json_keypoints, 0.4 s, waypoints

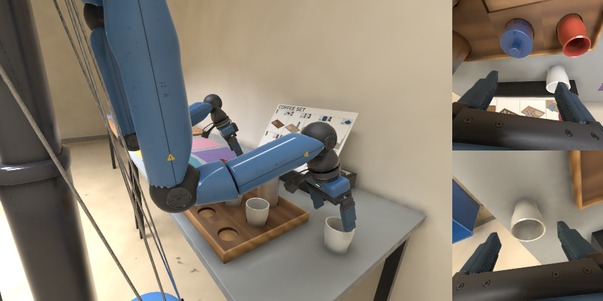R 490 -328 914, 36 -10 -93, 26 97 0, 94. L 508 130 960, 43 -17 -89, 35 94 -1, 94. Base. Camera -14 -579 1233, 53 80 -30, 84 -55 2
{"right": {"points": [446.7, -316.2, 1025.4, 475.1, -383.0, 914.1, 504.5, -272.9, 913.9]}, "left": {"points": [456.0, 150.7, 1066.6, 527.4, 183.8, 959.6, 487.7, 77.0, 960.7]}, "base": [0.0, 0.0, 0.000]}

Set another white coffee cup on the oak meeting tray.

{"right": {"points": [451.6, -318.6, 1018.3, 479.9, -385.4, 907.0, 509.4, -275.3, 906.8]}, "left": {"points": [594.4, 202.6, 1044.7, 635.4, 252.9, 928.7, 614.8, 140.8, 928.9]}, "base": [-0.2, 0.1, 0.000]}
